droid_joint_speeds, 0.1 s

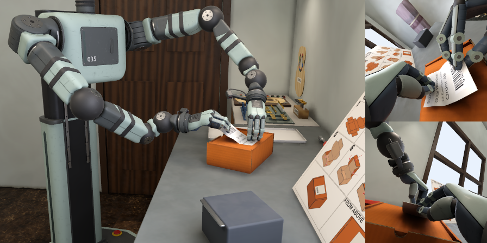R joints 55 -2 65 73 -64 41 -98, 529 174 105, 61 64 -46, 69 -15 71, 0, tips 14 35 104, 19 42 105, 4 48 103, -11 51 101. L joints 109 24 8 73 -31 -20 -56, 604 197 83, 4 -15 -99, -62 77 -15, 0, tips 12 -36 104, 18 -43 106, 4 -41 105, -11 -42 102. Torso joints 725. Base. Camera 1133 -701 390, -65 72 -25, 74 67 1

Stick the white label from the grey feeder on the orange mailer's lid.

[0.00, 0.00, 0.00, 0.00, 0.00, 0.00, 0.00, 1.00, 0.004, 0.016, -0.010, -0.004, -0.010, -0.005, 0.000, 0.000, 0.000, 0.000, 0.000, 0.000, 0.00, 0.00, 0.00, 0.00, 0.00, 0.00, 0.00, 1.00, 0.005, -0.027, -0.016, 0.000, 0.020, -0.010, 0.000, 0.000, 0.000, 0.000, 0.000, 0.000, 0.000, 0.000, 0.000, 0.00]
